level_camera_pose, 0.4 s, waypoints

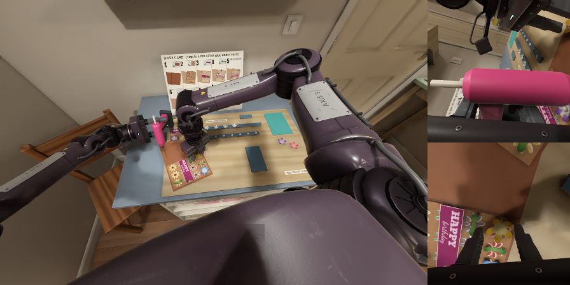R -73 566 324, 0 100 0, 72 0 69, 44. L -206 456 407, 91 11 39, -3 98 -20, 48. Base. Head -23 55. Camera 599, 0 82 57, 100 0 0
R482641331500600500572500569044 L449614352591511539497598480048 B500500500 E500500

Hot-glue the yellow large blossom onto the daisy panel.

R482636331500600500572500569044 L449614352591511539497598480047
